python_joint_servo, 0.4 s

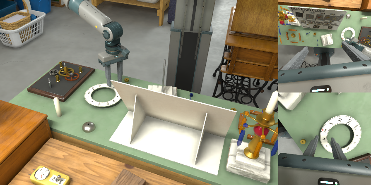R joints 37 62 -81 119 49 -70 17, 382 -347 55, 0 -1 -100, 71 -71 0, 47. L joints 101 3 -78 94 -78 102 -87, 513 -98 534, 0 0 -100, 0 -100 0, 128. Torso joints 895. Base. Camera 1381 -69 788, -78 -12 -61, -17 99 1
right.servo_j([0.649, 1.088, -1.408, 2.074, 0.852, -1.221, 0.299])
right.gripper.move(0.047)
left.servo_j([1.759, 0.059, -1.354, 1.632, -1.367, 1.783, -1.526])
left.gripper.move(0.128)
torso.move(0.895)
base.move(0.000, 0.000, 0.000)

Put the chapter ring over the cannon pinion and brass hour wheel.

right.servo_j([0.647, 1.060, -1.419, 2.062, 0.835, -1.223, 0.317])
left.servo_j([1.758, 0.058, -1.354, 1.632, -1.368, 1.782, -1.526])
